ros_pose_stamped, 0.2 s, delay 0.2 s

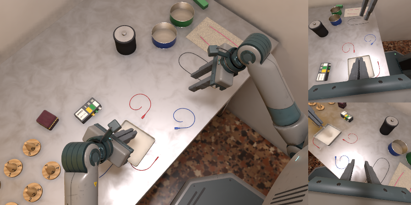R 431 -265 106, 45 22 -87, 43 -90 0, 39. L 489 2 104, -1 -60 -80, -100 0 1, 3. Camera 263 176 970, 25 -32 -92, -80 -60 -1
right_pose: {position: {x: 0.4306, y: -0.2651, z: 0.1063}, orientation: {x: -0.943, y: -0.211, z: -0.252, w: 0.058}}
right_gripper: {position: 0.0387}
left_pose: {position: {x: 0.4892, y: 0.0021, z: 0.1040}, orientation: {x: 0.672, y: -0.670, z: 0.219, w: 0.227}}
left_gripper: {position: 0.0029}

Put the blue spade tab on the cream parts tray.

right_pose: {position: {x: 0.4307, y: -0.2652, z: 0.1063}, orientation: {x: -0.943, y: -0.211, z: -0.252, w: 0.058}}
left_pose: {position: {x: 0.4901, y: -0.0062, z: 0.0591}, orientation: {x: 0.685, y: -0.659, z: 0.221, w: 0.218}}
left_gripper: {position: 0.0000}
